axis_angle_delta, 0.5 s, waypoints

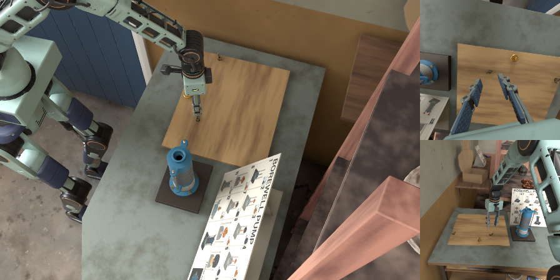R 561 122 918, 0 1 -100, -34 94 1, 45. Base. Camera 799 -537 2054, -13 43 -89, 97 25 -2

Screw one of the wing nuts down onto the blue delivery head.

position: -0.1 -0.1 -7.2; rotation: -0.08 -0.54 0.84 0.6
base: 0.0 0.0 0.0
